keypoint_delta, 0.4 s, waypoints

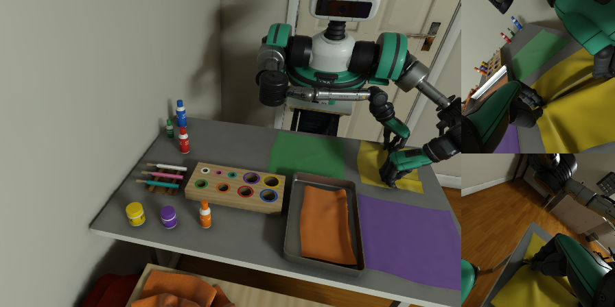R 576 611 828, 0 100 -1, 97 0 -25, 0, tips 15 40 126, 21 52 126, 2 48 124, -13 47 122, -28 49 110. L 515 614 662, 0 100 1, 94 0 -33, 0, tips 14 -45 121, 24 -55 125, 4 -59 125, -13 -52 122, -28 -54 109. Base. Camera 630, 1 61 79, 100 -1 0

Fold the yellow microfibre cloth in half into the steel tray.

R501488498t505546475i497474487m502491495l500500500 L499486500t506470483i495520490m501511494r500501500l500501500 B500500500
